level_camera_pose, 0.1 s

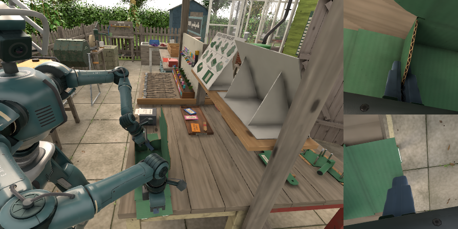R -26 606 403, 1 100 0, 18 0 -98, 0. L -79 626 770, 54 84 9, 17 -1 -99, 3. Base. Camera 648, 2 48 88, 100 -5 0
R493652351501600500518500402000 L480657442554584509517499401003 B500500500

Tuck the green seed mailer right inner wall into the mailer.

R495654347500600499519499402000 L481659443555583508517499401000
